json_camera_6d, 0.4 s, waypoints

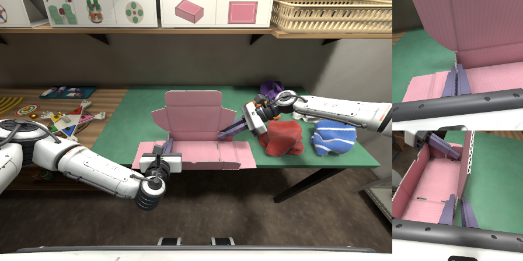R 107 16 562, -77 43 47, -1 -75 66, 16. L -113 49 558, -1 -40 92, 100 -1 0, 2. Base. Head 0 49. Camera 1281, 0 -66 -75
{"right": {"position": [0.107, 0.016, 0.562], "rotation": [-0.642, -0.502, -0.579, -0.013, -0.748, 0.663], "gripper": 0.016}, "left": {"position": [-0.113, 0.049, 0.558], "rotation": [-0.004, -0.916, -0.400, 1.000, -0.006, 0.004], "gripper": 0.002}, "base": [0.000, 0.000, 0.000], "head": [-0.001, 0.848]}

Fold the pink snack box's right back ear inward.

{"right": {"position": [0.184, 0.003, 0.554], "rotation": [-0.661, -0.386, -0.644, -0.101, -0.805, 0.585], "gripper": 0.000}, "left": {"position": [-0.113, 0.049, 0.558], "rotation": [-0.004, -0.918, -0.398, 1.000, -0.006, 0.003], "gripper": 0.000}, "base": [0.000, 0.000, -0.001], "head": [-0.001, 0.848]}
